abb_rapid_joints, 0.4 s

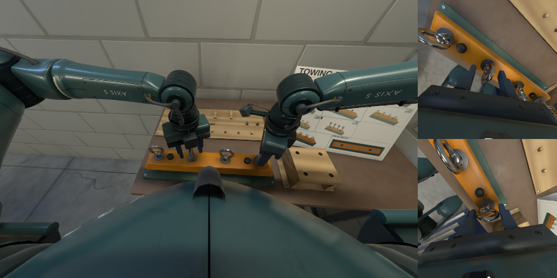R joints 111 47 -115 132 -85 74 12, 327 -162 975, 0 0 -100, 93 -36 0, 48. L joints 94 28 -96 120 -89 85 112, 340 57 974, 0 0 -100, 34 -94 0, 49. Torso joints 416. Base. Head 0 52. Camera 104 0 1337, 62 0 -79, 0 -100 0
T_ROB_R: MoveAbsJ [111.3,47.1,-115.0,131.9,-85.1,74.0,11.8], vmax, fine, tool0;
T_ROB_R: g_MoveTo 48.4;
T_ROB_L: MoveAbsJ [94.3,27.7,-96.1,120.4,-88.7,84.7,112.1], vmax, fine, tool0;
T_ROB_L: g_MoveTo 49.1;
Set_torso [416.0];
Set_base [0.0,0.0,0.0];
Set_head [0.1,52.0];

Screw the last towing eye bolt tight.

T_ROB_R: MoveAbsJ [110.0,47.7,-113.6,131.7,-85.2,74.7,-34.1], vmax, fine, tool0;
T_ROB_R: g_MoveTo 0.0;
T_ROB_L: MoveAbsJ [94.2,27.9,-96.0,120.5,-88.8,84.5,158.2], vmax, fine, tool0;
T_ROB_L: g_MoveTo 0.0;
Set_base [0.2,0.0,0.0];
Set_head [0.2,51.9];
